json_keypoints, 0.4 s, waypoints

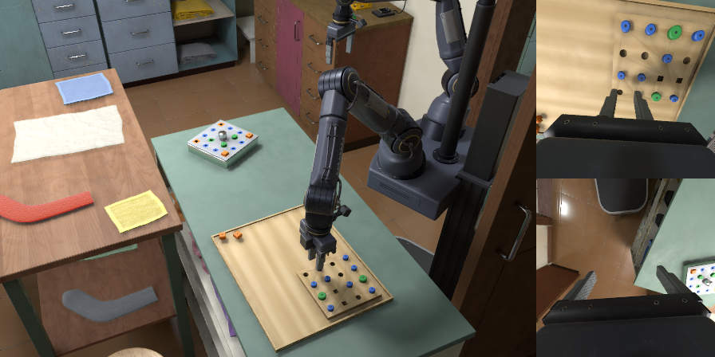R 446 -1 309, 0 0 -100, 0 100 0, 110. L 13 665 81, 0 0 -100, -94 35 0, 30. Base. Camera -536 1451 1157, 52 -57 -64, -74 -67 -1
{"right": {"points": [445.9, -0.8, 428.9, 445.6, -66.0, 309.0, 445.6, 64.0, 308.9]}, "left": {"points": [12.4, 665.1, 200.6, -10.6, 673.4, 80.5, 36.0, 656.2, 80.7]}, "base": [0.0, 0.0, 0.000]}

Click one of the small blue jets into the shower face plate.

{"right": {"points": [445.6, -0.8, 429.0, 445.4, -65.9, 309.0, 445.4, 64.1, 308.9]}, "left": {"points": [-89.5, 725.0, 184.3, -112.5, 733.4, 64.3, -66.1, 715.8, 64.4]}}
